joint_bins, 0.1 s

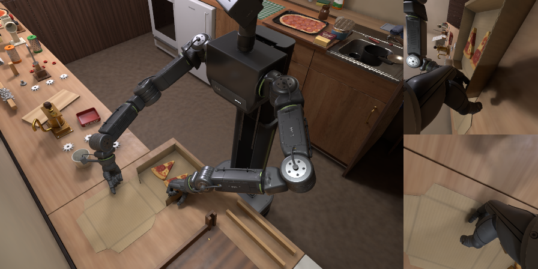R joints 62 15 -58 44 74 -69 128, 674 -80 31, 30 83 -47, -15 -44 -88, 20, tips 12 16 104, 13 61 105, 5 36 62, -8 34 56, -18 33 50. L joints 74 51 -102 106 66 -24 -36, 517 113 36, 50 0 -86, 0 100 0, 26, tips 13 -13 104, 13 -67 106, 6 -36 62, -8 -34 56, -18 -33 50. Torso joints 759. Base. Camera 803 592 970, -46 -51 -73, -74 67 -1

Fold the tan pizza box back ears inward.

128 128 128 128 128 128 128 71 128 128 128 128 128 128 128 128 128 128 128 128 128 128 128 132 124 131 128 130 122 131 80 128 128 128 128 128 128 128 128 128 128 128 128 128 128 128 128 128 128 128
